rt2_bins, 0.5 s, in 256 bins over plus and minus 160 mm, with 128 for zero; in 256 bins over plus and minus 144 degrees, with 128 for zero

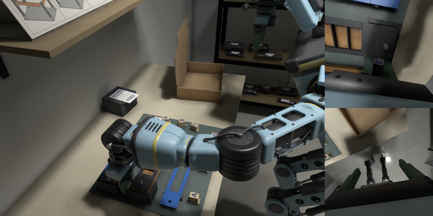R 348 -111 276, 0 0 -100, 0 -100 0, 110. L 550 594 32, 1 0 -100, -8 100 0, 26. Base. Camera 174 972 694, 43 -69 -58, -87 -49 -4

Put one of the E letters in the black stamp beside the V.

0 128 128 128 128 128 128 0 127 128 170 128 128 128 205 128 128 128
